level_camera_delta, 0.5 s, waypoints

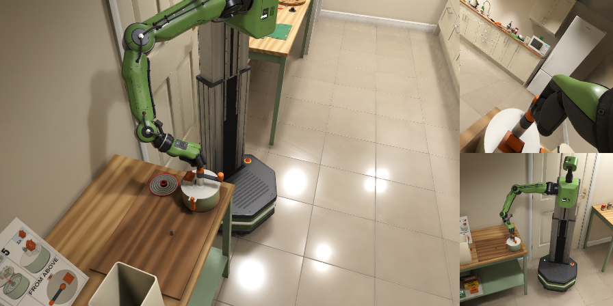R -91 840 815, 32 95 1, 94 -31 -13, 0, tips 21 44 80, 17 48 125, 6 44 74, -10 40 66. Base. Camera 1035, 1 69 72, 100 -2 0

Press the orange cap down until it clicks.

R498504500499501501500t500500500i499500500m500500500r500500500 B500500500
